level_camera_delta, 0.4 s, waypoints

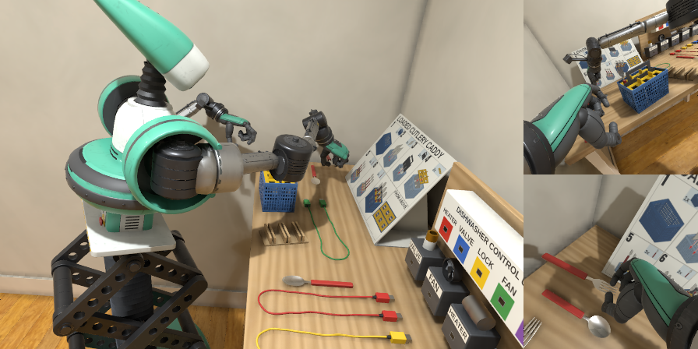R 296 527 1195, -2 97 24, 100 0 7, 6, tips 18 31 107, 18 60 109, 6 45 63, -10 41 56, -22 42 51. L -31 468 1183, 29 87 -40, -91 37 15, 19, tips 16 -23 107, 17 -71 108, 6 -43 74, -10 -41 66, -21 -40 59. Base. Camera 583, 3 43 90, 100 -7 0

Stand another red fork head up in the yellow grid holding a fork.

R501494499498498498494t499504497i501493497m500500500r500502499l501499500 L500500500500500500501t500500500i500500500m500500500r500500500l500500500 B500500500
